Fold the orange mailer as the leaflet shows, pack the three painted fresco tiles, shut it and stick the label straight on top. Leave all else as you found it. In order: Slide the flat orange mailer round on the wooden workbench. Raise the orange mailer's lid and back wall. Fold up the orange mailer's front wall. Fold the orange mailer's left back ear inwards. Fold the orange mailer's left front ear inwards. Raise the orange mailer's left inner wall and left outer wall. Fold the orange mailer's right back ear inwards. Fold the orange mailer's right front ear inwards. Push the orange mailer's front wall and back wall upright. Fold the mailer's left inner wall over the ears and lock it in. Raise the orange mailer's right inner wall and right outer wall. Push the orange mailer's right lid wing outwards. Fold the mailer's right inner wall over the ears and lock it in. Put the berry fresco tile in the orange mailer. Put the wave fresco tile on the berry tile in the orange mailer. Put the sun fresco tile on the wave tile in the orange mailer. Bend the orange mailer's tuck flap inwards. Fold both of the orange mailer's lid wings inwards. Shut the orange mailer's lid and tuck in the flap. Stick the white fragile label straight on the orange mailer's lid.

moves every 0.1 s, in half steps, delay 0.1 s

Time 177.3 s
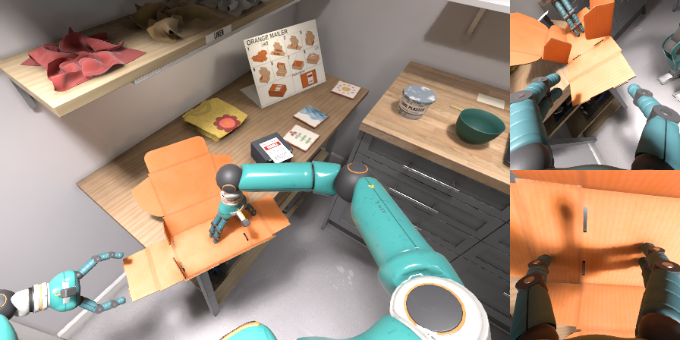C550 R488695354499600500419500442126t500425645i512574646m488574647e563628345 L416691312578546542514553416096t500557646i512444647m488444646e406662223

Rm500498501 L539526517528514505500t500492501i500508501m500509501
Rt500501500 L549504523517508504500t500479499i500519500m500519500
L537468513511506509500t500502500i500501500m500502500e500502493
L519438501510508514500t500491499i500509499m500508499
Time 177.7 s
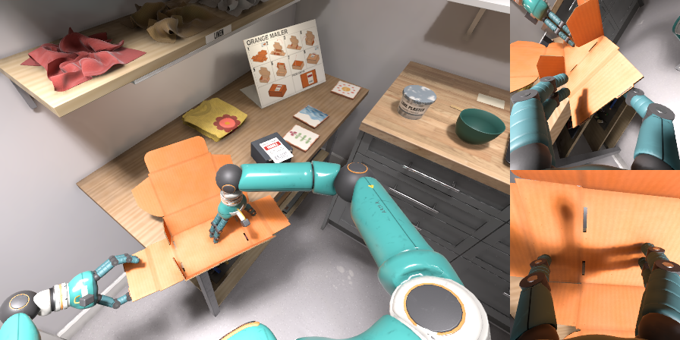C550 R488695354499600500419500442126t500425646i512574646m488574647e563628345 L424694315581541542504568427066t500541646i512457647m488458647e411667224

L514424500509508518500t500511499i500493499m500492499
L523424506509510518500t500507499i500496500m500495500
L533428512510512521500t500509499i500495500
L540434515510514524500t500502499i500501500m500501500
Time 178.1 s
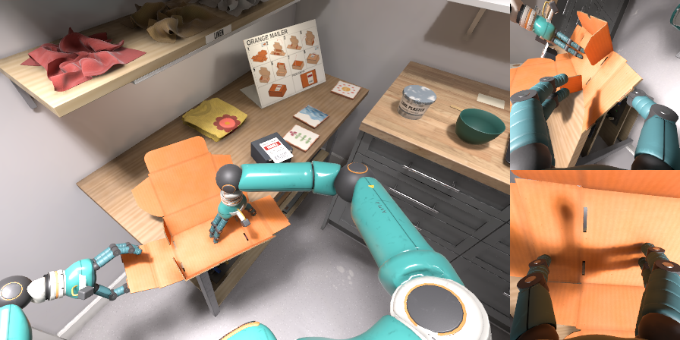C550 R488695354499600500419500442126t500425646i512574646m488574647e563628344 L429678316577549540489573433081t500551645i512453647m488453647e407664222

Rt500501500 L549438521512514525500t500498500i500501500m500501500
L555446522511516527500i500503500m500503500
L560456528510516528500t500490501i500503500m500504500
Ri500497502 L564464533509518530500t500477499i500514499m500514499
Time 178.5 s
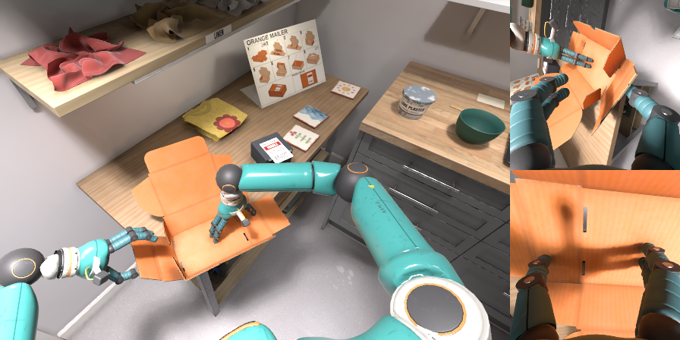C550 R488695354499600500419500442126t500425645i512574646m488574647e563628344 L439665320570561537466574442080t500552645i512454647m488454647e405659228

L570476535507520533500t500462493i500525496m500525496
L575488536507522533500t500474495i500518498m500517498
L576500534507524533500t500510501i500494501m500494501
L575510531507526533500t500517504i500492502m500492502
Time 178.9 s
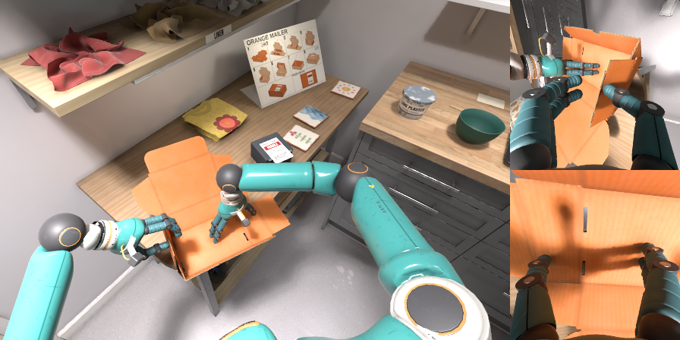C550 R488695354499600500419499442126t500425645i512574647m488574647e563628344 L455661327559575530440565453029t500520641i512474645m488474645e406652242

L571522533499518531500t500521503i500491501m500491501
L564530533493508524500t500513501
Ri500497501 L539522521496502514500t500509501
L513506506
